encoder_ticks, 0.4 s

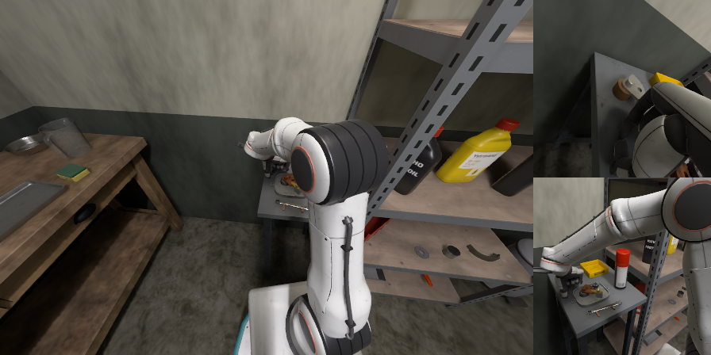R joints -12 17 108 -60 50 76, 659 30 0, 1 1 -100, 71 -71 0, 0, tips 24 51 155, 26 79 158, 9 64 89, -15 61 79, -31 60 72. Torso joints 477. Base. Camera 23 146 616, 70 -9 -70, -13 -99 0
1907,2239,3279,1360,2619,2918,0,24,51,155,26,79,158,9,64,89,-15,61,79,-31,60,72,477,0,0,2048

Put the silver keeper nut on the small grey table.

1909,2238,3280,1360,2617,2919,4,24,48,155,25,85,157,9,63,91,-15,60,81,-31,59,74,477,0,0,2048
